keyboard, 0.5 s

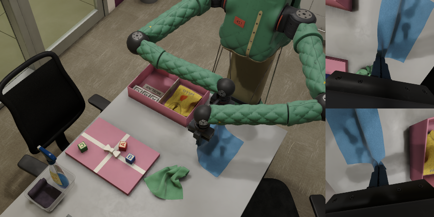R 299 1446 1087, 0 100 0, -83 0 56, 2. L 185 1431 917, 0 100 0, 83 0 -56, 2. Base. Camera 2324, 1 79 61, 100 -1 0

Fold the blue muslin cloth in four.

R> a18 f14 w11 x2 L> a18 f13 w11 x2
